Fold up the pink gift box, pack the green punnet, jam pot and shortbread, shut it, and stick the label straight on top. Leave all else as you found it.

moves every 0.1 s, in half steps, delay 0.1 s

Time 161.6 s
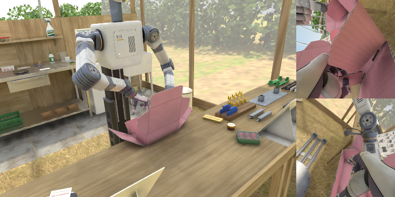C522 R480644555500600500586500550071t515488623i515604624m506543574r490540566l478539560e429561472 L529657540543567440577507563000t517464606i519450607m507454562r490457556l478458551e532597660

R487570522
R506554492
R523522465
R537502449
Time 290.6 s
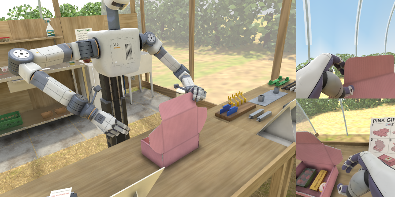C522 R468616450558570541558500419036t515521624i524572625m507572625r490540566l479539560e360541474 L551605487472539412465581547036t515479625i524428625m506428625r490459564l478461558e556601621

R573492462502502496500e567496464 L542500513551500537500e524472507
R573490464502502496500e567498468 L542502515551500537500e550438503
R565492468502502496500 L534502517547500533500e558426498
R541492479 L528498511531498519500e542440497
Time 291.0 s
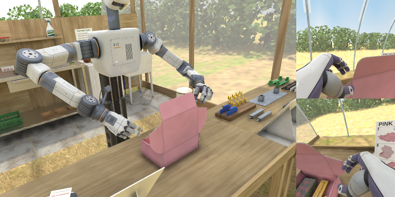C522 R482614443560568543558500418036t515521624i524572625m507572625r490540566l479539560e373541467 L558606490459558430449549570036t515479625i524428625m506428625r490459566l479461559e563593623

R516498492 Le514480498
hold
L498498500500500500500
hold
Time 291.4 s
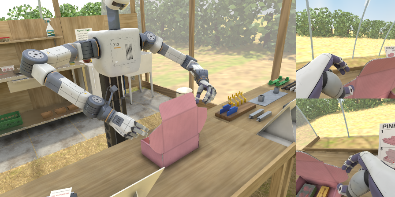C522 R488614441561567543558500418036t515521624i524572625m507572625r490540566l479539560e378541465 L562606492454563437444535575036t515479625i524428625m506428625r490459566l479461559e568586623

hold
R519504473500496500500 L508520500510498508500
R535510455500490500500 L514536502520496515500
R537518469 L518546502527494521500
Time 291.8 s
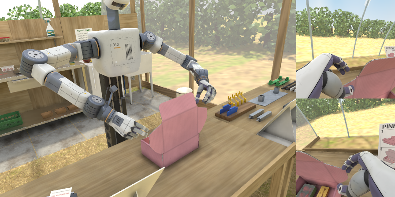C522 R489614439561567543558500419036t515521624i524572625m507572625r490540566l479539560e379542465 L562607492453564438443532576036t515479625i524428625m506428625r490459566l479461559e568585622

R530526497 L518546500527494521500
R524528515 L516546502527494519500
R521524519 L514540504524496517500
R514516514 L512524504516496512500
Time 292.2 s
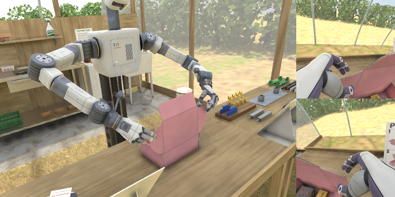C522 R496618437559567545561500421036t515521624i524572625m507572625r490540566l479539560e387546463 L565617492446566448437509577036t515479625i524428625m506428625r490459566l479461559e569585619

hold
hold
hold
L498500500
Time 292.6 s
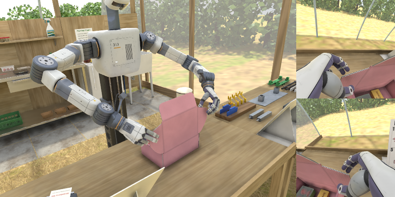C522 R498620438559567545561500421036t515521624i524572625m507572625r490540566l479539560e388548463 L567620493443567452436500577036t515479625i524428625m506428625r490459566l479461559e569585617

hold
Rt500505500i500495500m500495500 Lt500494500i500505500m500505500
hold
Ri500495500m500495500 Lt500494500i500505500m500505500
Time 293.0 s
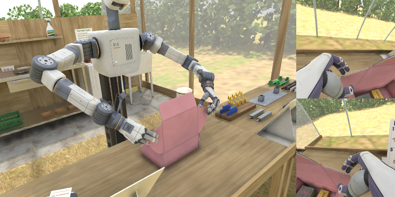C522 R497620438559567545561500421034t515522624i524571625m507571625r490540566l479539560e388548463 L566620493443567452436500577033t515478625i524429625m506429625r490459566l479461559e569585617

Rt500504500i500495500m500495500 Lt500495500i500505500m500505500
Ri500495500m500495500 Lt500495500i500505500m500505500
Rt500504500i500495500m500495500 Lt500495500i500505500m500505500
Rt500504500i500495500m500495500 Lt499495500i500505500m500505500
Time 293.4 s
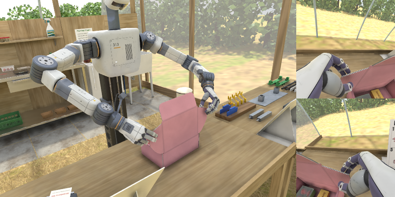C522 R497620438559567545561500421021t515528624i524564625m507564625r490540566l479539560e388548463 L566620493443567452436500577019t516470625i524436625m506436625r490459566l479461559e569585617

Rt500504500i500495500m500495500 Lt499495500i500505500m500505500
Rt500504500i500495500m500495500 Lt500495500i500505500m500505500
Rt500504500i500495500m500495500 Lt500494500i500505500m500505500
Rt500504500i500495500m500495500 Lt500494500i500505500m500505500
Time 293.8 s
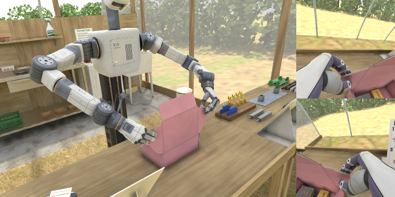C522 R497620438559567545561500421010t515532624i524558626m507558625r490540566l479539560e388548463 L566620493443567452436500577007t515464625i524442626m506443625r490459566l479461559e569585617

Rt500504500i500494500m500494500 Lt500494500i500506500m500505500
Rt500504500m499500500 Lt500496498i500501499m500501499
Rt500505500 Lt501491496i499503498m500503497r500500499l500500499
Rt500503499i499498499m499497499r500500499 Lt502486494i498504497m500505496r500500497l500500497
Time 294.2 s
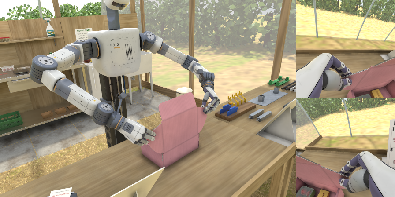C522 R497620438559567545561500421001t515536625i524552626m507553626r490540566l479539560e388548463 L566620493443567452436500577000t515461625i524447626m506446626r490459566l479461559e569585617

R500500500t500507497i498495498m500494498r500500498l500500498 Li498505498
Rt501511496i498492497m500492497r500500497l501500497 Lr500500497l501500497
Rt501512496r500500497 Lm499506497r500500497l501499498
Rt501513496r500500497l501500497 Lt501488496i499506498l501499498
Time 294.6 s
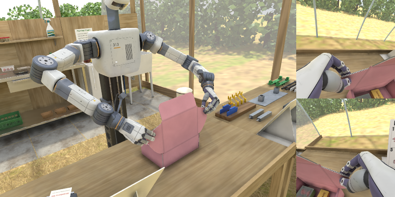C522 R497620438559567545561500421000t515538624i523552626m506552625r491540564l479539558e388548463 L566620493443567452436500577000t515459624i523446625m507445625r490459563l479461556e569585617

Rr500500497 Lr500500497l500500498
Rm499494497r499500497l500500498
Rr499500497l500500498 Lr499499497l500500498
hold
Rr500501497l500501498
